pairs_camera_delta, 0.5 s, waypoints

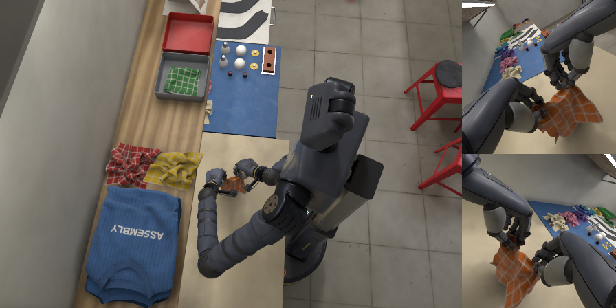R 37 95 1740, -26 40 88, -60 -78 18, 0, tips 16 49 121, 22 60 126, 4 57 125, -12 60 121, -28 55 109. L -36 119 1740, 20 26 94, -5 96 -26, 0, tips 19 -47 121, 23 -60 126, 4 -52 123, -12 -52 119, -28 -54 109. Base. Camera 1784, 1 -39 -92

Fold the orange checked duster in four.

R: position x=+1 y=-8 z=-5 rotation rx=+0.0 ry=-0.4 rz=-0.9 thumb thumb_x=+1 thumb_y=+4 thumb_z=-2 index index_x=-1 index_y=-10 index_z=-4 middle middle_x=+0 middle_y=-2 middle_z=-2 ring ring_x=+0 ring_y=+0 ring_z=+0 little little_x=+0 little_y=+0 little_z=+0 | L: position x=+2 y=-7 z=-4 rotation rx=+0.3 ry=+0.3 rz=-1.2 thumb thumb_x=+0 thumb_y=-23 thumb_z=-13 index index_x=-3 index_y=+22 index_z=-9 middle middle_x=+0 middle_y=+4 middle_z=-3 ring ring_x=+0 ring_y=-1 ring_z=+0 little little_x=+0 little_y=+0 little_z=+0 | base forward=+0 left=+0 turn_left=+0.0
